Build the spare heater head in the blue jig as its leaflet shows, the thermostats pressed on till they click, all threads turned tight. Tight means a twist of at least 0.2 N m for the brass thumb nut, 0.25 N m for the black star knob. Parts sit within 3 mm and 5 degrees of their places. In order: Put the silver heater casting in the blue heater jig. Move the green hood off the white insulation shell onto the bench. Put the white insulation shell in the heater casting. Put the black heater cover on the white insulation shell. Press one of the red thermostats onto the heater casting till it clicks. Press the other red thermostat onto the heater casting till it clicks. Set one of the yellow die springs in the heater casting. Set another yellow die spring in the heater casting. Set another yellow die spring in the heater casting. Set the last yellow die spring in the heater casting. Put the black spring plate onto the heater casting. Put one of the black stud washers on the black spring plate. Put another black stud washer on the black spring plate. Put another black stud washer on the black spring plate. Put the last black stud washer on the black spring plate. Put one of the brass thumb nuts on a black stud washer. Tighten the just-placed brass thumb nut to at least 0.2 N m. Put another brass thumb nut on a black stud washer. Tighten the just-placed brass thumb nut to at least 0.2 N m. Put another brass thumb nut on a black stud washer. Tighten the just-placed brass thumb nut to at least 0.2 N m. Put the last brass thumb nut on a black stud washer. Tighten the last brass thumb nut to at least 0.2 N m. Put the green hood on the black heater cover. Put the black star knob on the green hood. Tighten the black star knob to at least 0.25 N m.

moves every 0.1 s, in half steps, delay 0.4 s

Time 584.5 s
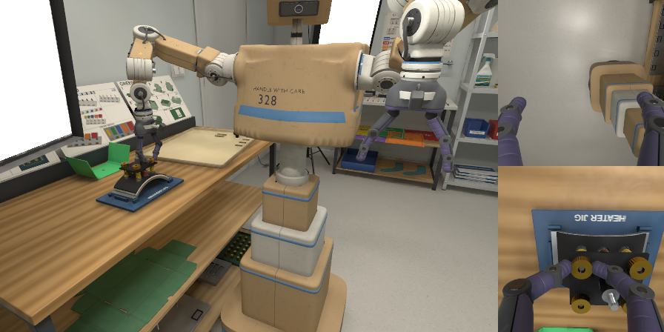C523 R409591491500600500445500416020t500482645i500518646e406493537 L574551378500600500409500542126t500575646i500426647e616471411

R502496504499418502500t500503499i500495499
R500496503499398502500t500499500i500501500
R502496501500396500500t500497500i500502500
R502498501502394501500
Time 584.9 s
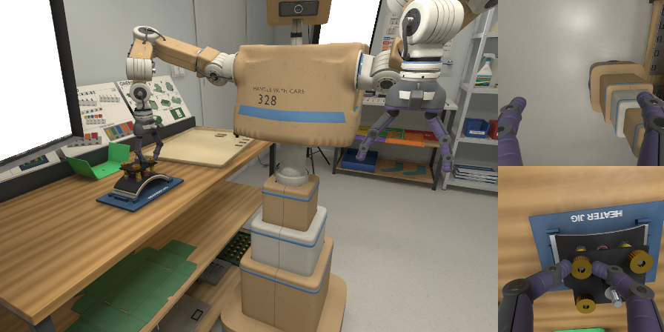C523 R409591491500600500452500412020t500482645i500518646e406493537 L574551378500600500409500542126t500575646i500426647e616471411

R502498501502392501500
R502496501500396500500
R500496503500398500500
R500496503500396500500i500501500
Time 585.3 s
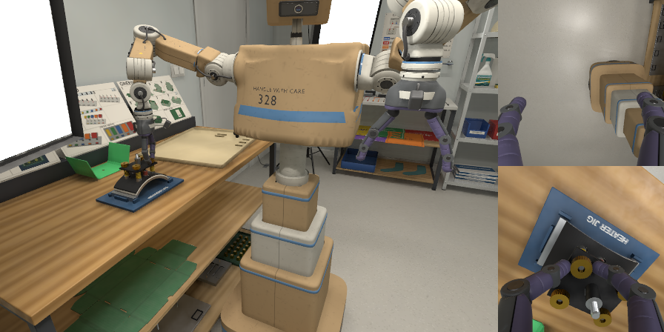C523 R409591491500600500524500403025t500479645i500521646e406491537 L574551378500600500409500542126t500575646i500426647e616471411

R500496503500400500500t500499500
R502496501500438500500
R503496502500474500500
Rt500499501i500501500
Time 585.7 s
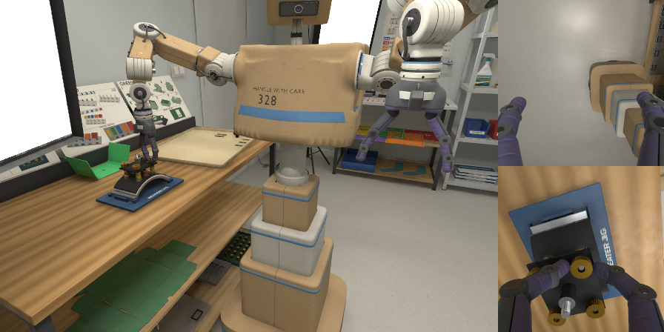C523 R409591491500600500588500453026t500479645i500521646e407490536 L574551378500600500409500542126t500575646i500426647e616471411

hold
R500498503t500504500i500496500
Rt500505500
Rt500505500
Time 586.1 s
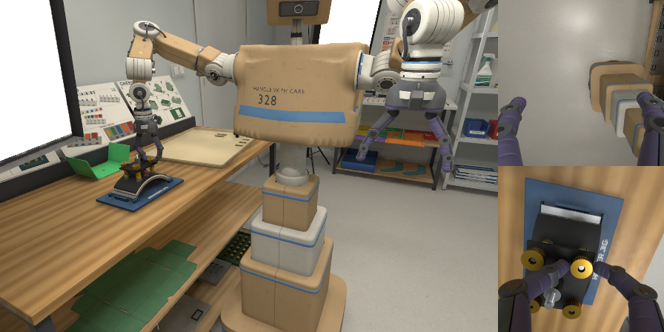C523 R409591491500600500596500471028t500477646i500522646e407489536 L574551378500600500409500542126t500575646i500426647e616471411

Rt500504500i500501500
Rt500512495i500481493
Rt500524488i500463481
Rt500533480i500452467
Ri500453468
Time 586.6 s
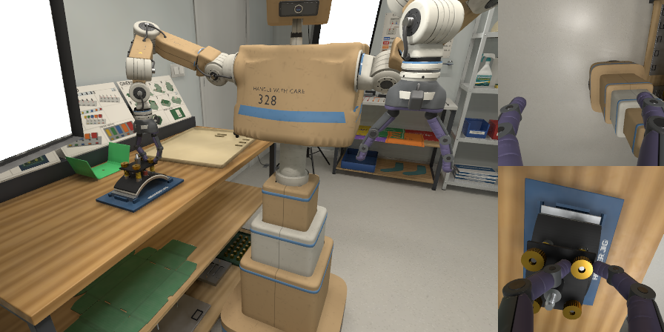C523 R409591491500600500596500471021t500482646i500520647e407489536 L574551378500600500409500542126t500575646i500426647e616471411

Rt500532481i500453468
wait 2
R502496501499508502500
R502496501499526502500
R503496502500538500500
R502496501500544500500
R503496500500544500500
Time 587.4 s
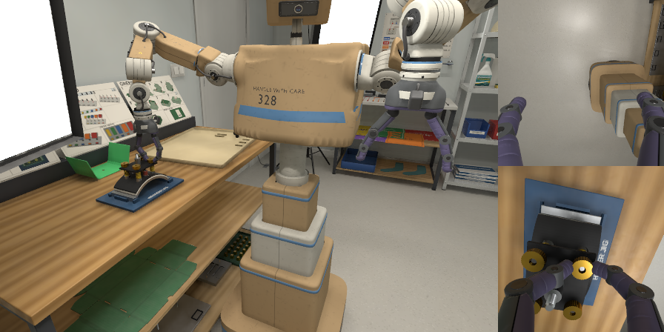C523 R409591491500600500595500469018t500484645i500519646e407490536 L574551378500600500409500542126t500575646i500426647e616471411

R503496500500544500500
R502496501500538500500
R502496501500528500500
R502496501500520500500
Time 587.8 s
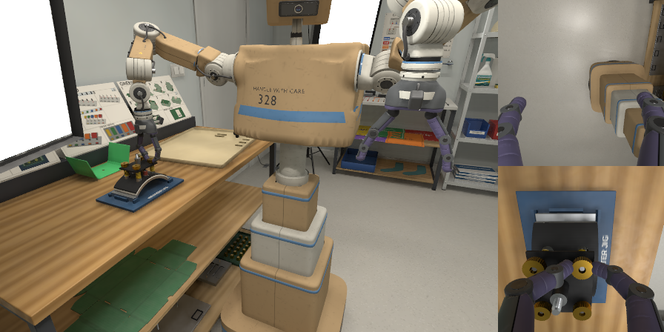C523 R409591491500600500584500446018t500484645i500518646e407490536 L574551378500600500409500542126t500575646i500426647e616471411

R502496501500498500500
hold
hold
hold
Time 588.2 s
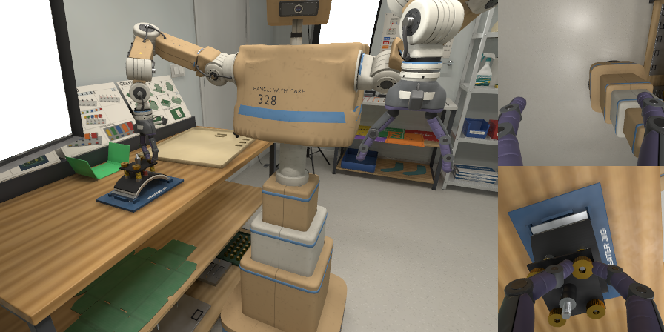C523 R409591491500600500569499428018t500484645i500518646e406491536 L574551378500600500409500542126t500575646i500426647e616471411

hold
Rt500526486i500460476
Rt500511496i500483494
Rt500499500i500501500
Rt500497500i500503500
Rt500496500i500504500
hold
